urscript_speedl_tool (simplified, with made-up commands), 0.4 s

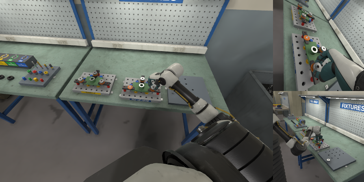R 113 582 520, 0 100 -1, -64 0 77, 24, tips 16 27 124, 24 66 125, 6 67 124, -10 43 56, -22 42 51. Base. Head -30 50. Camera 1535, 0 77 64, 100 0 0

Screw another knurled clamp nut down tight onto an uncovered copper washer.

speedl(in_tool([0.000, 0.001, 0.000, -0.02, 0.00, 1.93]), a=5)
rq_move(231)
set_thumb([0.000, 0.000, 0.000])
set_index([0.000, 0.000, 0.000])
set_middle([0.000, 0.000, 0.000])
set_ring([0.000, 0.000, 0.000])
set_little([0.000, 0.000, 0.000])
set_base([0.000, 0.000, 0.000])
set_head([0.00, 0.00])
